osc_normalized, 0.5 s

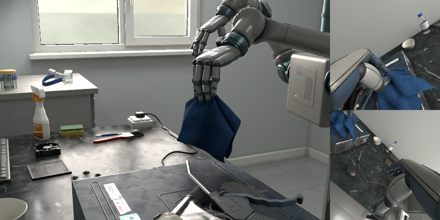R 493 0 376, 0 0 -100, 94 35 0, 93, tips 15 -10 122, 21 103 119, 4 105 123, -13 105 119, -28 101 98. L 636 403 306, 21 10 -97, -87 -44 -24, 2, tips 15 -38 121, 22 -55 121, 4 -54 125, -13 -49 120, -28 -50 106. Camera 855 1217 469, -15 -96 -23, -99 16 0

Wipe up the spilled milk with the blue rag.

[0.000, 0.000, 0.000, 0.000, 0.000, 0.000, -1.00, 0.000, 0.000, 0.000, 0.000, 0.000, 0.000, 0.000, 0.000, 0.000, 0.000, 0.000, 0.000, 0.000, 0.000, 0.000, 0.000, 0.000, 0.000, 0.000, 0.000, 0.000, 1.00, 0.000, 0.000, 0.000, 0.000, 0.000, 0.000, 0.000, 0.000, 0.000, 0.000, 0.000, 0.000, 0.000, 0.000, 0.000]
